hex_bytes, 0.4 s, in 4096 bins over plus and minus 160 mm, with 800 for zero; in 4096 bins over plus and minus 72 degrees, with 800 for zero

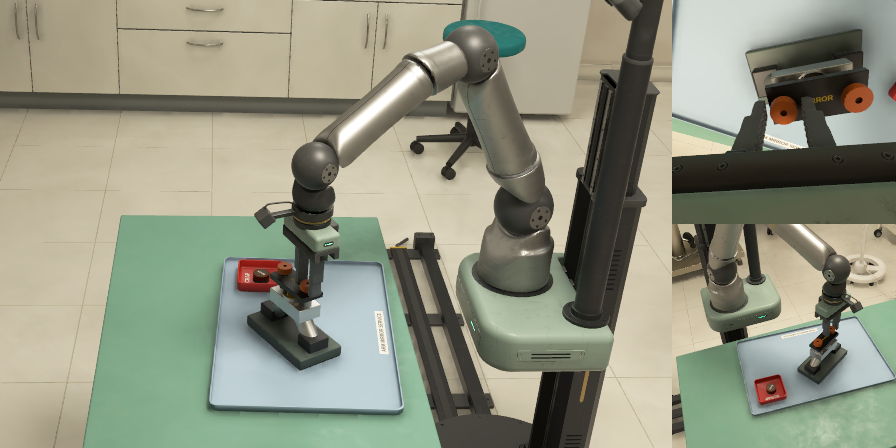R 11 964 1579, 0 100 0, -52 -1 86, 35. Camera 1106, 3 47 88, 100 -6 0

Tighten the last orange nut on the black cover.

8008018008087FE7F7FFF
